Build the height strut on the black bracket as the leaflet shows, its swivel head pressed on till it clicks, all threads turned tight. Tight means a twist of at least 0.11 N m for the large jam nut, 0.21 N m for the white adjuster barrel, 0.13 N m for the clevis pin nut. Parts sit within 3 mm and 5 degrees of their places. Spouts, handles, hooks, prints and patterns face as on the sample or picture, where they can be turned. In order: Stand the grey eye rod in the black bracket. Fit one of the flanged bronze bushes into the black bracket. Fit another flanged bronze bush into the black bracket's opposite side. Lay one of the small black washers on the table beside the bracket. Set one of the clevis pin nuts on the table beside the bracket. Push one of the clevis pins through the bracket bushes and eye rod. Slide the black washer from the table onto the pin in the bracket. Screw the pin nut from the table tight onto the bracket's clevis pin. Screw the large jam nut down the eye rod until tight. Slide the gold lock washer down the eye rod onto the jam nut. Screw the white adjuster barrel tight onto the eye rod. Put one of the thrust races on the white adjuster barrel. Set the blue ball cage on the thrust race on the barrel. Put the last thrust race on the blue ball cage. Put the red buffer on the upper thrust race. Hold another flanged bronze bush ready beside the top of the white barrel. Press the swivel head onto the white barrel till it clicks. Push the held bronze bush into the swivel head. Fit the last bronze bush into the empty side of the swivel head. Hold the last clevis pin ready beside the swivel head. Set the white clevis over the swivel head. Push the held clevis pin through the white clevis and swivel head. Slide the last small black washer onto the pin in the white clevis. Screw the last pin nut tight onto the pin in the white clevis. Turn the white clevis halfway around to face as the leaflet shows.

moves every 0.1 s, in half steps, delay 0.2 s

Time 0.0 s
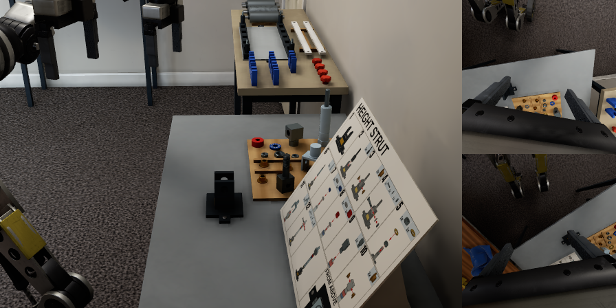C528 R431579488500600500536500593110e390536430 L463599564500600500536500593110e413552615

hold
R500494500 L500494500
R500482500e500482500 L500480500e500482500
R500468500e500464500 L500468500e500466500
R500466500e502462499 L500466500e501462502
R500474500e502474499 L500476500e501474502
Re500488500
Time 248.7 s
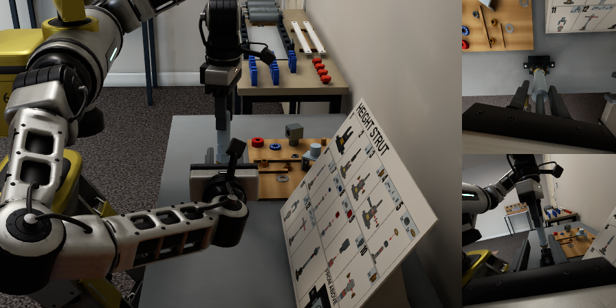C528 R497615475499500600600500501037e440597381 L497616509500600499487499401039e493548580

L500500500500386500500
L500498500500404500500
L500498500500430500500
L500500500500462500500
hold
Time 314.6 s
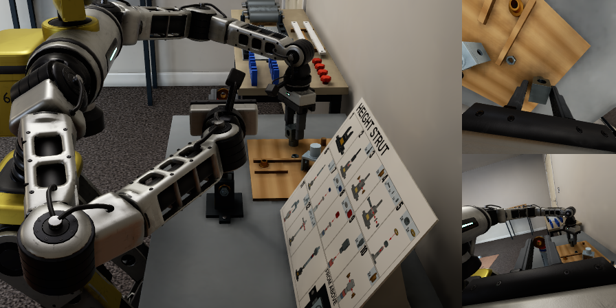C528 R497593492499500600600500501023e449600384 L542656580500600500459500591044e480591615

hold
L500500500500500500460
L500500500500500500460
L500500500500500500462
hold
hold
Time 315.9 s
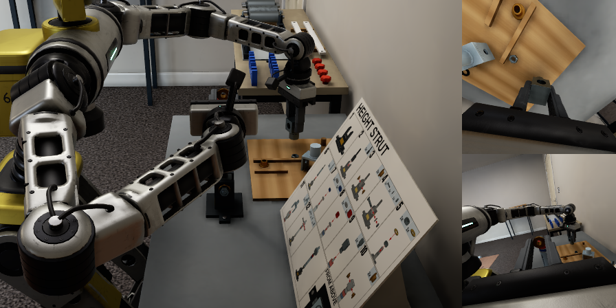C528 R497593492499500600600500501023e449600384 L542650580500600500459500591032e480590616

L466430451500476500500e503468501
L455426434500466500500
L449424423500462500500
L448426419501462502500
L445428418501460502500
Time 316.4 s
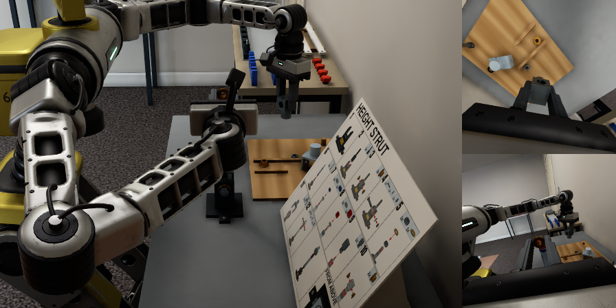C528 R497593492499500600600500501023e449599384 L535633570501600500443500582032e480582617

L444430416500458500500
L444432416498458501500
L444432416498458501500e525446458
L442434415500458500500e523432453
L442434415500456500500e522436445
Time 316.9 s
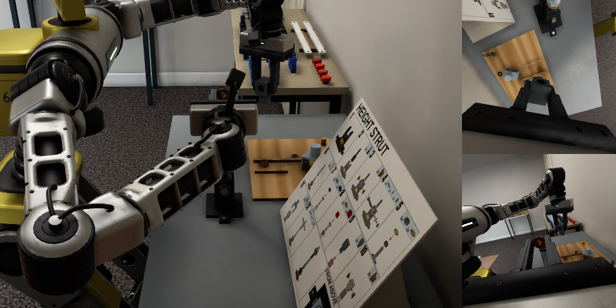C528 R497593492499500600600500501023e449599384 L519611545500600500415500552032e487574609

L444434416498456501500e520442436
L447436418498458501500e515440432
L452442424500464500500e502428437
L458452437500468500500e494434446
L469466454498476501500e494458462
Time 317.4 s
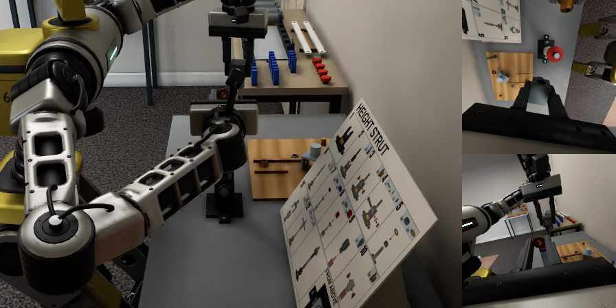C528 R497593492499500600600500501023e449599384 L503593522500600500401500515032e492556593

L480480471498484501500
L491494487
L496504495
L500506500
hold
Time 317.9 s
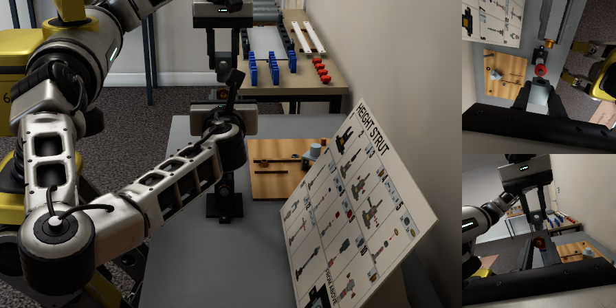C528 R497593492499500600600500501023e449600384 L497588512500600500400500499032e491546583

hold
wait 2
L500500496
L501502491
L499504485
L499506481
